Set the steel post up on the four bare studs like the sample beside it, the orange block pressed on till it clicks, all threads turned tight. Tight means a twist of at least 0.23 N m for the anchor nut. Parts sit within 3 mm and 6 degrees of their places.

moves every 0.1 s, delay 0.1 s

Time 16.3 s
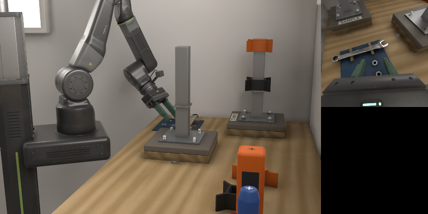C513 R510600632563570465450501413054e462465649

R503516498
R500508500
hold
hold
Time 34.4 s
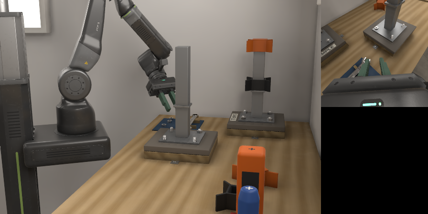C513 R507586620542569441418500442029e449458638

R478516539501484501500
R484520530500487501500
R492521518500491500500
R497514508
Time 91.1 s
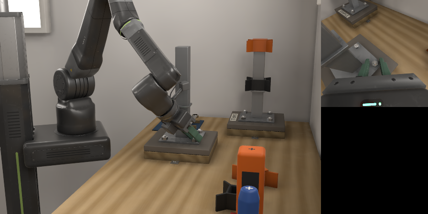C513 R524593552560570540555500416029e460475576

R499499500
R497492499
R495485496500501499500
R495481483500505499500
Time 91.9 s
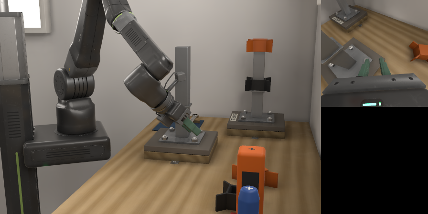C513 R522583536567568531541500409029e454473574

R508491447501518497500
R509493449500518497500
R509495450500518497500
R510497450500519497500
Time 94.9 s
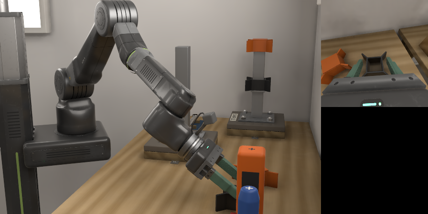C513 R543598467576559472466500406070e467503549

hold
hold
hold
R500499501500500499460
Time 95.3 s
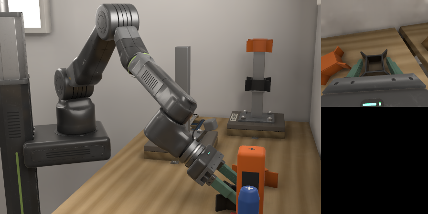C513 R543600467576559472466500406070e467504549

R500499501500500499460
R499499501500500500460
hold
R499499500500500500460
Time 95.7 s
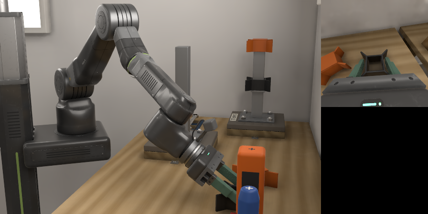C513 R543600467576558472466500406051e467504548

R500499500500500500490
R500495501500500500490
R500488501499500500490
R498477504
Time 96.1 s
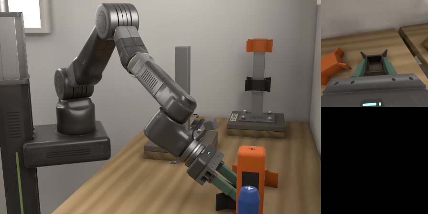C513 R544598467576558472466500406051e466503549

R495468509500499500500
R493461516
R491456522
R489455526500499500500
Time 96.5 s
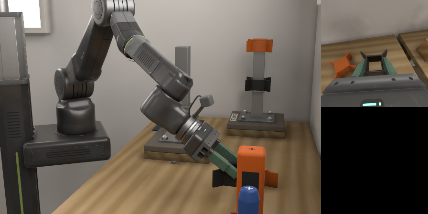C513 R541582473577558473466500406051e462490557

R488456529
R488458530
R488458531500499500500
R488459532
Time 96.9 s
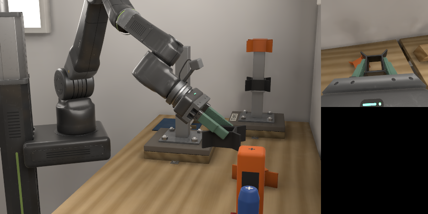C513 R536563486577558473468500405051e455475571

R488460533500498500500
R488461535
R488462536
R488462536500499500500
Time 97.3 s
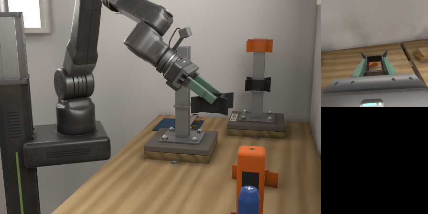C513 R529544503578558475469500405051e446464587

R488463536
R488464538500498500500
R488465539
R489466540
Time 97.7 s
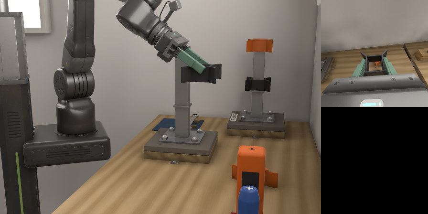C513 R525530517578558476471500404051e435456604

R490468541501499501500
R490469542
R490471543500498500500
R490473545
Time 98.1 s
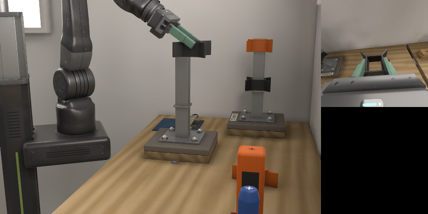C513 R520517535578558478472500404051e422453621

R491476547
R493481549500499500500
R495488550
R497498544
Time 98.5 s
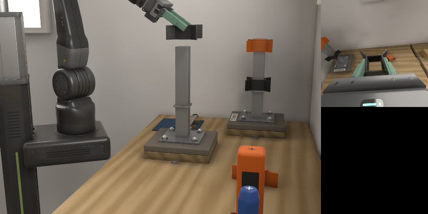C513 R517509556578558478473500404051e407453634

R499510532
R501514518500499500500
R501508507
hold
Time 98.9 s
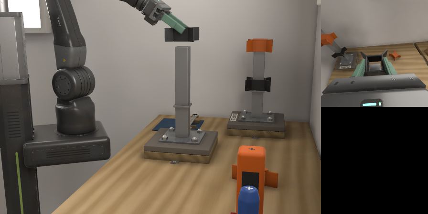C513 R517513565578558479474500403051e401454635

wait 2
R501500500
hold
R501500500
hold
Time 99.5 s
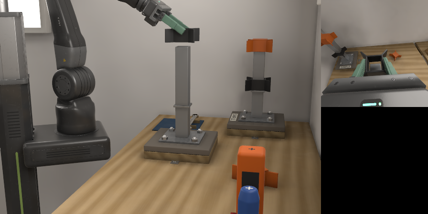C513 R517513565578558479474500403051e402454635

hold
R500500501
R500501501
R500505501
R500510501
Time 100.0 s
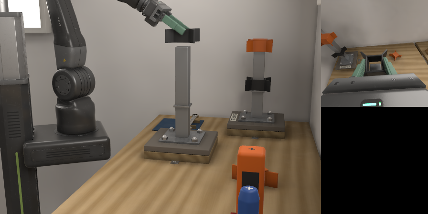C513 R517514565579558479474500403051e402454635

R500513501
R500516501
R500524500
R500534500
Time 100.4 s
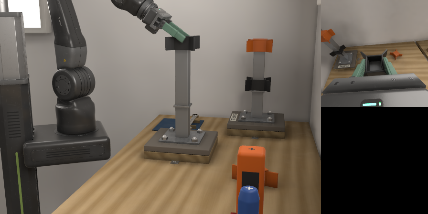C513 R517522565578558479474500403051e404454634

R501543501501500500500
R500550501
R500552501
R500550501
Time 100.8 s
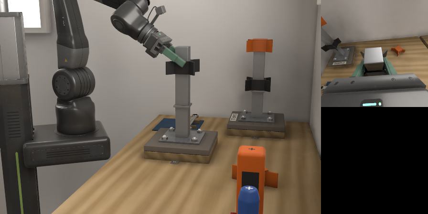C513 R517542565579558479474500403051e414453628

R500546500
R500539500
R500528501
R500517501
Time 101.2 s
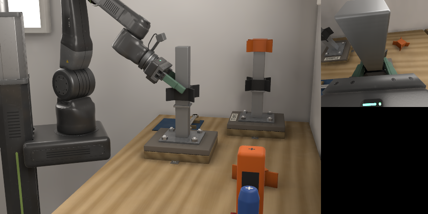C513 R517560565578558479474501403051e426453619

R500507501
R500502501
hold
R500501501500500500500
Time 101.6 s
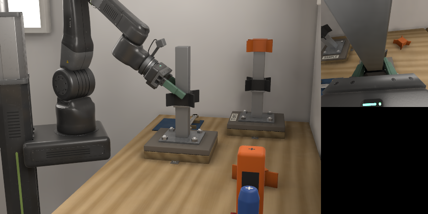C513 R517561565579558479474500403051e427453618

hold
hold
R500501501500500500519
hold
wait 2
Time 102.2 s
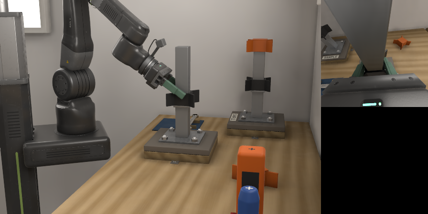C513 R517562565579558479474500403070e428453618

hold
hold
R499499501
R494496502
R488491504
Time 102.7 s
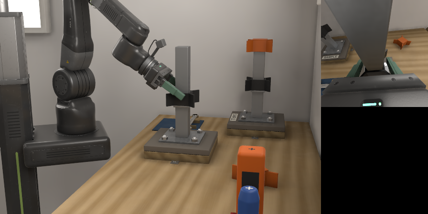C513 R516561565579558479474501403070e426453618

R479484506
R471478506500499500500
R464475499500497500500
R463476487500495500500
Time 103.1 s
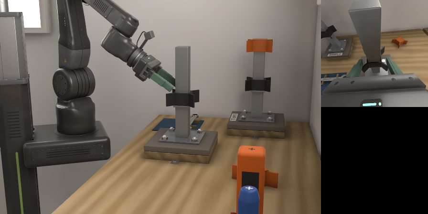C513 R502551566579558482477501403070e414453630

R475486469500494501500
R491496455500494501500
R506506449500494500500
R515511450499494500500
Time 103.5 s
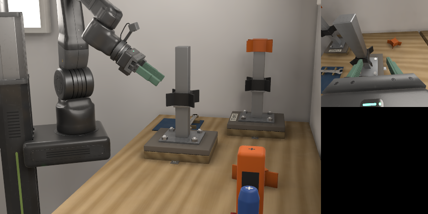C513 R498550549580559488485501401070e421453620

R522515454499493500500
R526517458500493500500
R529518460500493500500
R532518463499493500500
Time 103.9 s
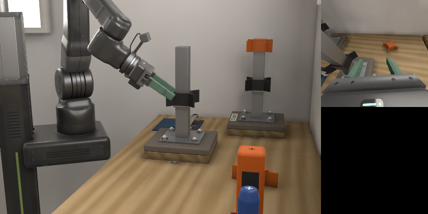C513 R510557530581559497496501400070e434458596

R534519466499492500500
R536520468500493500500
R537521469500493500500
R538521471500493500500
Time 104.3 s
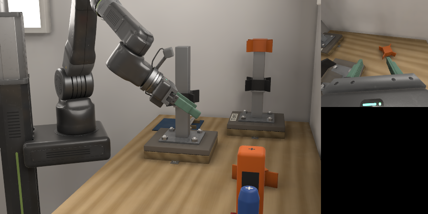C513 R525566515580559507508501400070e448470576

R540521473499494499500
R540522475499494499500
R541524478500494500500
R540525481500495500500
